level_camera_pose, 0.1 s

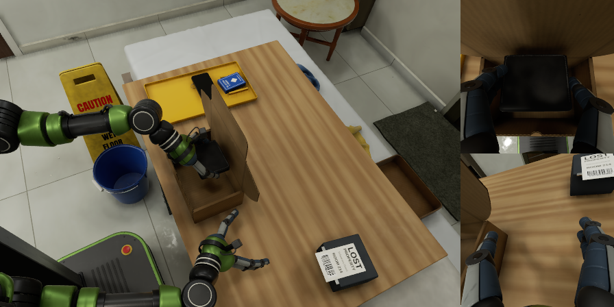R 79 850 270, 69 53 49, 49 17 -86, 126, tips 0 -75 146, 12 74 147, -12 74 147. L -32 820 497, 56 79 26, 35 6 -93, 99, tips 0 58 146, 12 -54 147, -12 -61 146. Base. Camera 1775, 3 85 53, 100 -4 0
R520713318569553549549517414126t500500500i500500500m500500500 L492705374556579526535506407099t500500500i500500500m500500500 B500500500

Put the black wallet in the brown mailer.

L492707374556579526535506407084t500487501i500506501m500516501
